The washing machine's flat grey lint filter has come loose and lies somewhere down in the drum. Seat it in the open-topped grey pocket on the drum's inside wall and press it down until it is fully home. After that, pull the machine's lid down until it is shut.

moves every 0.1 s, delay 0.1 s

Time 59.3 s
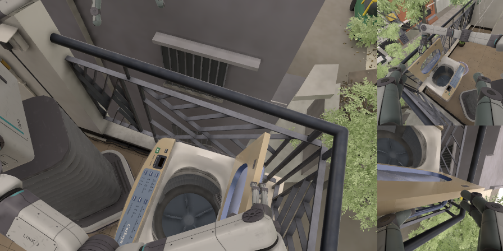C564 R546697282511580558513441579080t500450645i512547646m488548647e442667239 L465604370527561425404516478126t500575645i512426647m488426647e390634447

R472497515492511505500
R469499517490513504500e486493480
R470502516490513502500t500502500
R470504515489513501500
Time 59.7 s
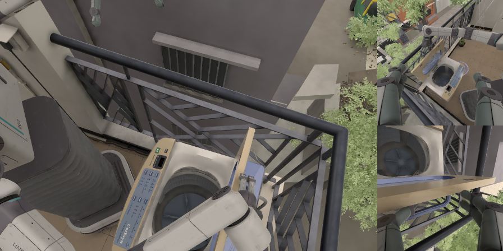C564 R536698287515587547528451582081t500450645i512547646m488548647e436665231 L465604370527561425404516478126t500575645i512426647m488426647e390634448

R471507515488513499500
R472508515488512497500
R470510514488510495500
R469512514488510494500
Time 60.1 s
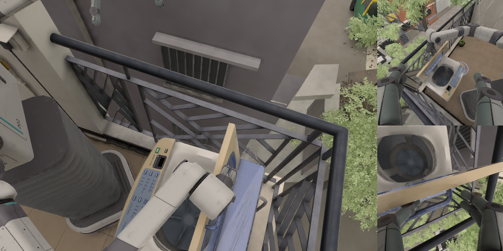C564 R522702294525594524545467583079t500451645i512547646m488548647e429661223 L465604371527561425404516478126t500575645i512426647m488426647e390634447

R469514514488509493500t500499500
R469515513488508491500
R467519513488508490500
R468520511489508489500t500501500
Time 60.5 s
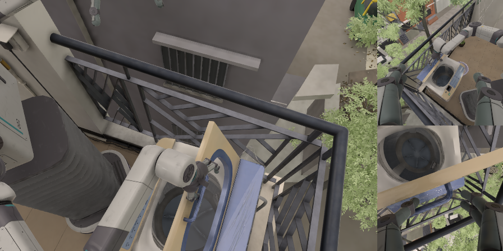C564 R509709299539592502553476582080t500450645i512547646m488548647e427663222 L464604371527561425404516478126t500575645i512426647m488426647e390634447

R468522511490508488500
R468525510492508488500
R470527509493507487500
R471528509494506487500
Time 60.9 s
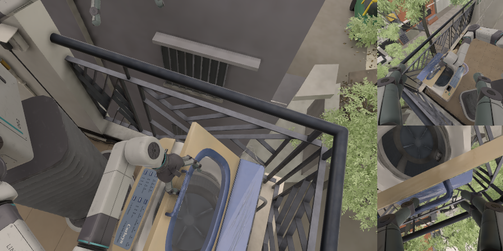C564 R496719303552585486558477578080t500450645i512547646m488548647e427668223 L465604371527561425404516478126t500575645i512426647m488426647e390634447

R473529508496505486500
R474532508497504486500t500501501
R475534507498503486500
R476537506499503485500e494528512
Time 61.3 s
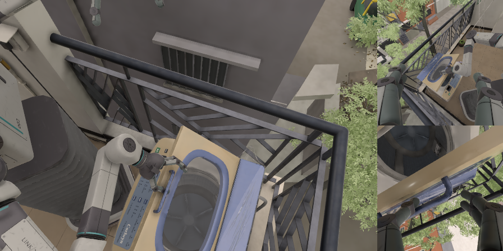C564 R483735307568569476559468574080t500450646i512547646m488548647e425685229 L465604371527561425404516478126t500575645i512426647m488426647e390634447

R479541505499502484500
R482543504499500484500
R485541502500499485500
R489537501500498487500t500501499
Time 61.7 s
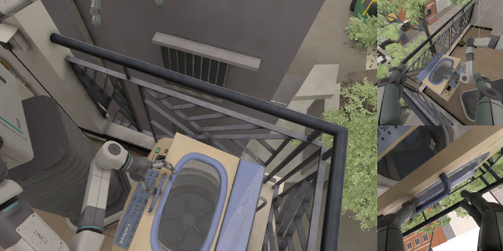C564 R476751309580554474553456572080t500451646i512547646m488548647e422694233 L465604371527561425404516478126t500575645i512426647m488426647e390634447

R492530500499497490500
R495522499499498493500
R496516499499498495500
R498508499498498497500e502503504
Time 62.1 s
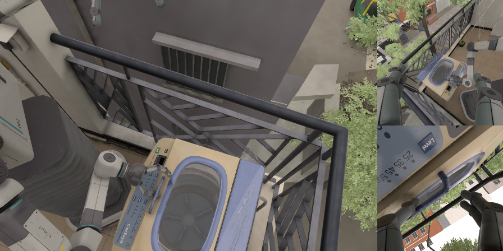C564 R472766310589540477543446573080t500451645i512547646m488548647e417703238 L465604371527561425404516478126t500575645i512426647m488426647e390634447

R498503499498499499500
hold
Rt500499500
hold
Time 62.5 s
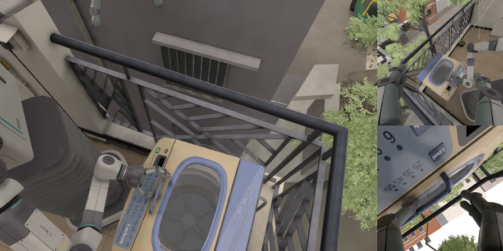C564 R471768310590538478540447574078t500452645i512547646m488548647e418704238 L464604371527561425404516478126t500575645i512426647m488426647e390634447

R500499500
Rt500498500
hold
Rt500497500
hold
